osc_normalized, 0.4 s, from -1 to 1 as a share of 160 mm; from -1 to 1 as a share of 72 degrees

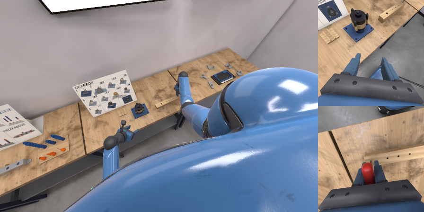R 542 -480 74, 0 0 -100, 2 100 0, 22. L 394 20 136, 39 -52 -76, -80 -60 0, 60. Base. Camera 90 -32 881, 45 -24 -86, -47 -88 0

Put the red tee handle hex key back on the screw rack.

[0.000, -0.001, -0.060, 0.000, 0.000, 0.000, 0.99, 0.000, 0.000, 0.000, 0.000, 0.000, 0.000, -0.27, 0.000, 0.000, 0.000]
